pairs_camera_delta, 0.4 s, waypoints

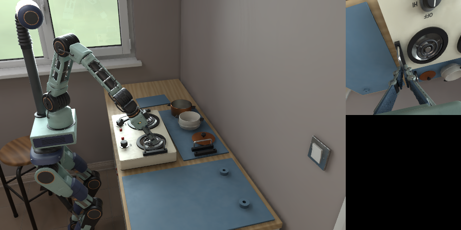R -95 122 1522, 45 71 54, -26 -47 84, 6. Base. Camera 1009, 0 -87 -49

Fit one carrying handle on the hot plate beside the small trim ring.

position x=+2 y=+12 z=+9 rotation rx=-0.8 ry=+0.1 rz=+0.1 grip=-6 | base forward=+0 left=+0 turn_left=+0.0
